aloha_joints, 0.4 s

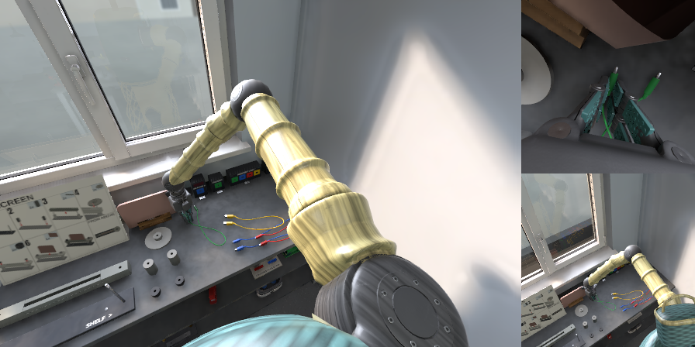R joints 102 27 32 84 -66 -42 42, 807 -259 18, -1 0 -100, -3 -100 0, 9. Torso joints 748. Camera 111 -59 844, 54 -53 -66, -70 -72 0
[1.776, 0.478, 0.567, 1.463, -1.155, -0.731, 0.730, 0.08, 0.748]

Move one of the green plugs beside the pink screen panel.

[1.784, 0.478, 0.562, 1.469, -1.157, -0.730, 0.735, 0.00, 0.748]
